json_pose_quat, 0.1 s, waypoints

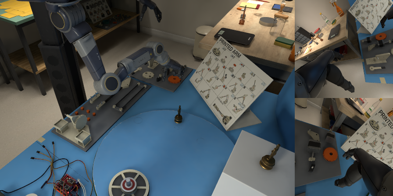R 485 32 76, 0 -2 -100, 86 51 -1, 82, tips 15 -2 124, 24 96 125, 6 95 125, -10 40 66, -21 39 60. L 317 393 252, 0 0 -100, -100 0 0, 96, tips 15 12 123, 21 -106 124, 4 -106 125, -13 -107 122, -28 -104 102. Base. Camera 500 -1022 816, -11 75 -65, 99 14 -1
{"right": {"position": [0.485, 0.032, 0.076], "rotation": [0.004, 0.494, 0.870, -0.007], "gripper": 0.082, "thumb": [0.015, -0.002, 0.124], "index": [0.024, 0.096, 0.125], "middle": [0.006, 0.095, 0.125], "ring": [-0.010, 0.040, 0.066], "little": [-0.021, 0.039, 0.060]}, "left": {"position": [0.317, 0.393, 0.252], "rotation": [0.002, -0.707, 0.707, 0.000], "gripper": 0.096, "thumb": [0.015, 0.012, 0.123], "index": [0.021, -0.106, 0.124], "middle": [0.004, -0.106, 0.125], "ring": [-0.013, -0.107, 0.122], "little": [-0.028, -0.104, 0.102]}, "base": [0.000, 0.000, 0.000]}

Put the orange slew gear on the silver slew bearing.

{"right": {"position": [0.502, 0.101, 0.064], "rotation": [0.000, 0.447, 0.895, 0.000], "thumb": [0.015, -0.001, 0.124]}, "left": {"position": [0.317, 0.394, 0.251], "rotation": [0.000, -0.707, 0.708, 0.001]}, "base": [0.000, -0.001, 0.001]}
